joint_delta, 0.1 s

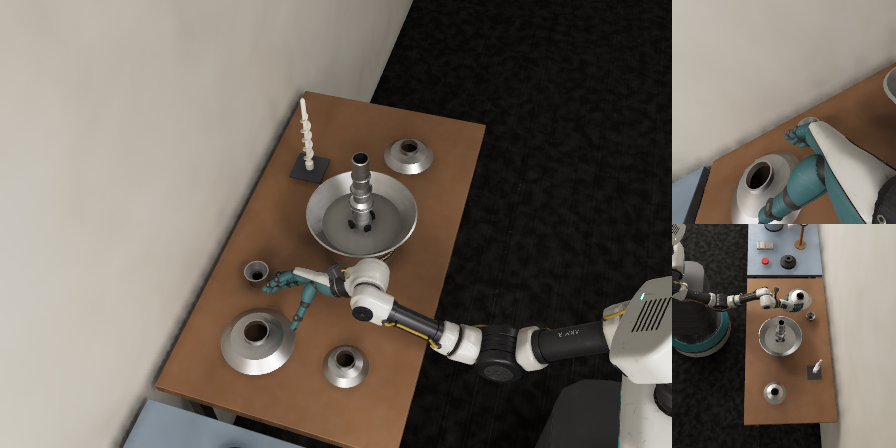R joints 57 -2 71 7 -49 60, 808 -163 83, 55 64 -53, 76 -65 0, 96, tips 15 -12 123, 21 106 124, 4 106 125, -13 107 122, -28 104 102. Torso joints 157. Base. Camera 417 533 1397, 20 -57 -79, -96 -28 -4

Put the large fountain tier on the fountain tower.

R502497490496509503500t500500500i500500501m500500500r500500500l500500500 B500500500
